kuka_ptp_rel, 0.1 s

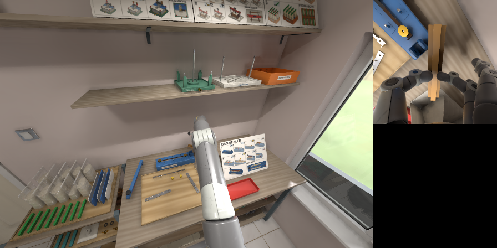R joints 9 62 -15 54 -7 76 0, 771 -207 126, 3 -2 -100, 72 -69 3, 7, tips 0 -17 157, 30 95 176, 0 14 159, -30 94 176. Torso joints 794. Base. Camera 25 130 886, 81 -25 -53, -29 -96 0

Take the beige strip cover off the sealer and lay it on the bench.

PTP_REL {A1 1.04, A2 1.69, A3 -0.06, A4 -1.44, A5 0.66, A6 -0.19, A7 1.07}
GRIP(0.0)
